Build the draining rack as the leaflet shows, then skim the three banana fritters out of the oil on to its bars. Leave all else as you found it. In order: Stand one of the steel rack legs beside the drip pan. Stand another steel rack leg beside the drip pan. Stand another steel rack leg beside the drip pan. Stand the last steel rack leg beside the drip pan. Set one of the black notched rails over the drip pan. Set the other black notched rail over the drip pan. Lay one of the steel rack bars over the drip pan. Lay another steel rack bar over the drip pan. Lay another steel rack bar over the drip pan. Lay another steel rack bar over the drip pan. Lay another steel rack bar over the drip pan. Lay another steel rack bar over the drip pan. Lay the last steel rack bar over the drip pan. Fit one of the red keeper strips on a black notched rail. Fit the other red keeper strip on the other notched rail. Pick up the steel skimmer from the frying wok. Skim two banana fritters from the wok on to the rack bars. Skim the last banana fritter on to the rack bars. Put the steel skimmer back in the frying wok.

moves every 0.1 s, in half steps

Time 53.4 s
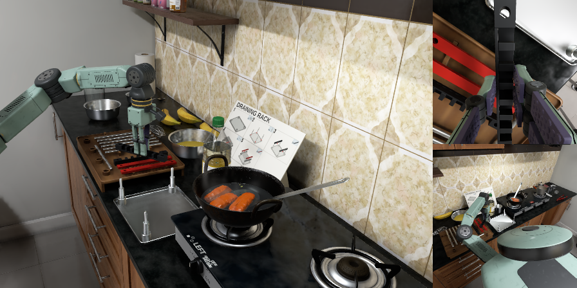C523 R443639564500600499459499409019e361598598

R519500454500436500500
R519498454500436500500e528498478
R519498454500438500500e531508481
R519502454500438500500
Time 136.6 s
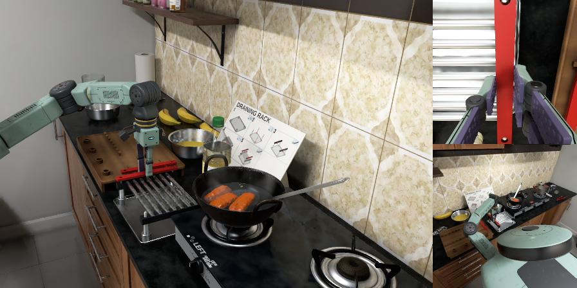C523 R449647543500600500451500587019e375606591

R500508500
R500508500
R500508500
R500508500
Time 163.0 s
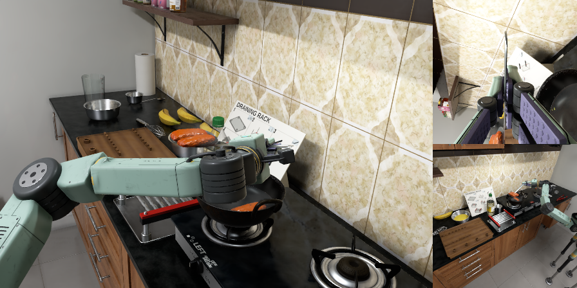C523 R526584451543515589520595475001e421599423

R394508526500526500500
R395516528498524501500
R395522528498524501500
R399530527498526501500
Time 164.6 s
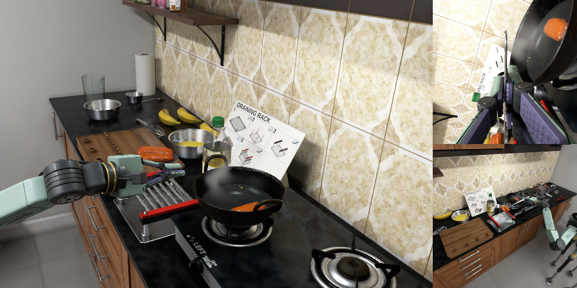C523 R477606461579516559507593464001e351641420

R500504506495500498500
R498510511488500496500
R497514519481500495500
R496514523476500494500
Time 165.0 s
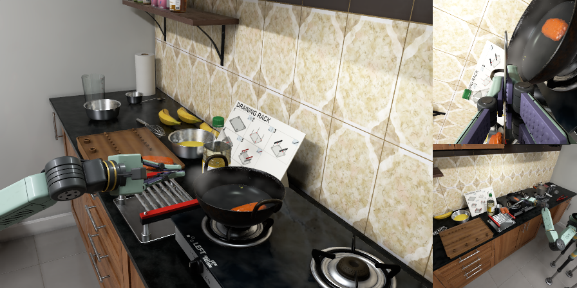C523 R477608463580519557510589456001e351642421

R496512529474500493500
R494508534474500493500
R491502542469500493500
R488494546469498493500
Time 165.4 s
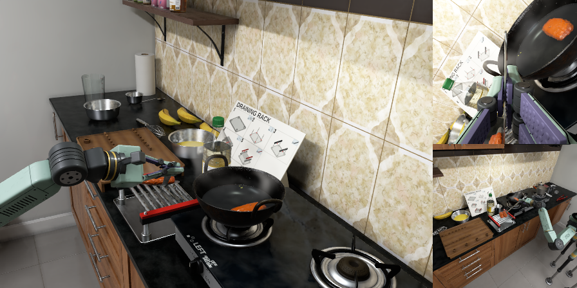C523 R476610472581528551515575435001e353643422

R489480537474498495500
R494472524481500497500
R499476503488500496500
R503486486
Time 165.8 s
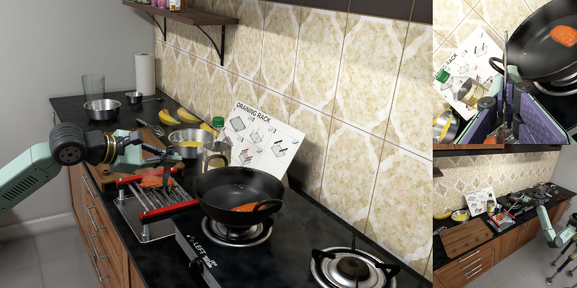C523 R475605475582532547517565426001e356640423

R506490476497500499500
R506492476497500499500
R505492474496500500500
R505494474
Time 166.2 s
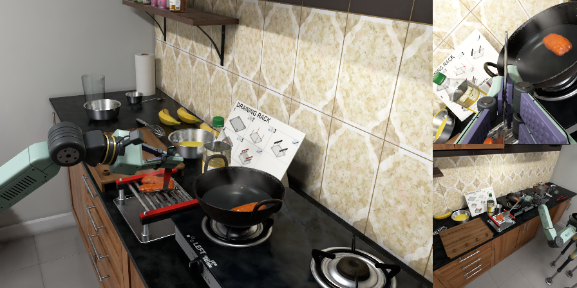C523 R476604470582533546518562424001e356638423

R506496472498500501500
R506498472
R508498471
R508498471
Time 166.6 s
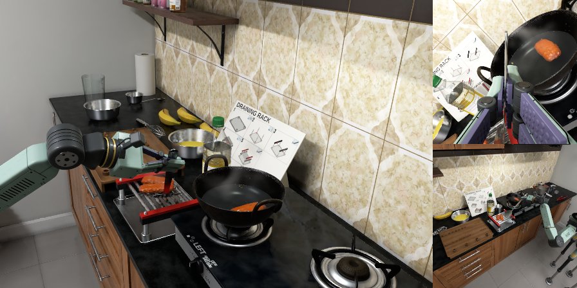C523 R477603464582534546518562423001e355636423

R508496465502502499500
R509488462
R510466460504500500500
R511450461510500503500
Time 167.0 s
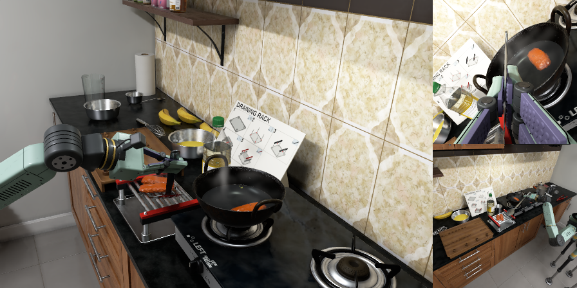C523 R479599457582533547518563425001e355633423

R508450467510500503500
R505462474509502501500
R504480488
R500494496
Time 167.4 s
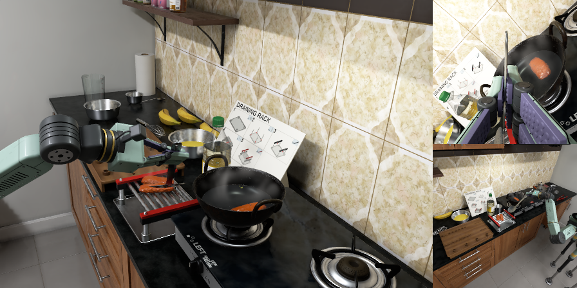C523 R480592452582531548516567428001e357626423

hold
hold
hold
R514476499500494500500
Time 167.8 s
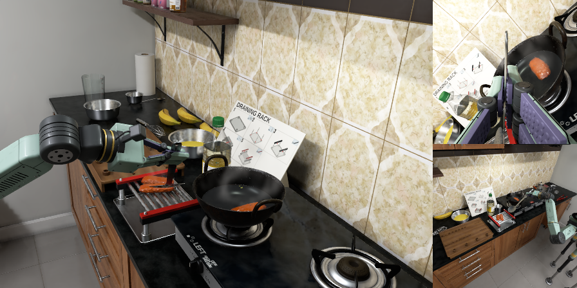C523 R480592452582531548517567427001e357627423

R530450495500486500500
R553420488498480501500
R569404484497476499500
R586400477497472499500e620390500
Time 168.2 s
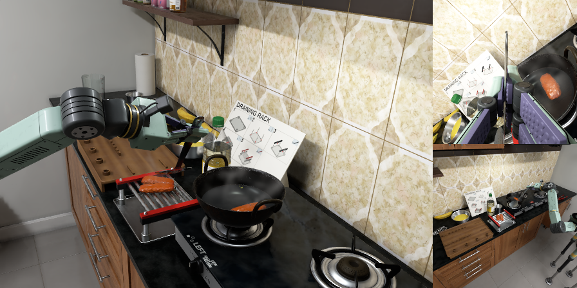C523 R492576450574533558527565429001e369608424

R594410472499470496500e656428510
R607422467498468494500e689458512
R615436464496468495500e704472495
R620450460495466493500e708480472
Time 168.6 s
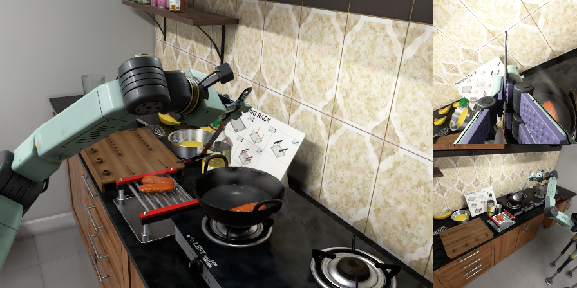C523 R510562444562534570541562433001e404596424

R623462456495466493500e688470444
R624478456497466493500e660460420
R622486455497466493500e644458401
R616498457497466493500
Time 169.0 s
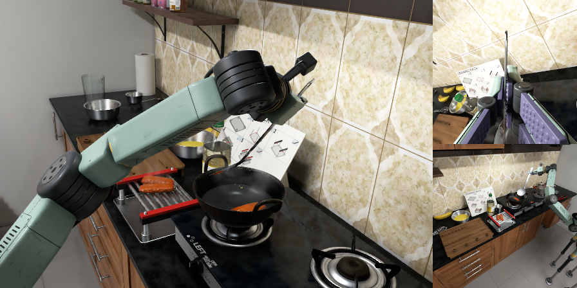C523 R536556436545536582559557443001e440588409

R603506462497470493500
R578510474500476494500
R551508482500484496500
R527506492
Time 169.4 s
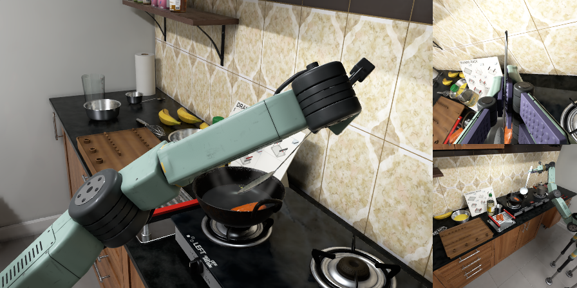C523 R553557429530536588572552454001e460586388

hold
hold
hold
hold
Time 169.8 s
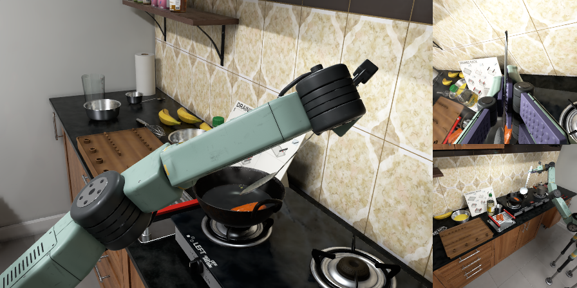C523 R553558429530536588572553454001e461587387

hold
R497494519495500493500
R492486540489500483500
R485480570480500471500
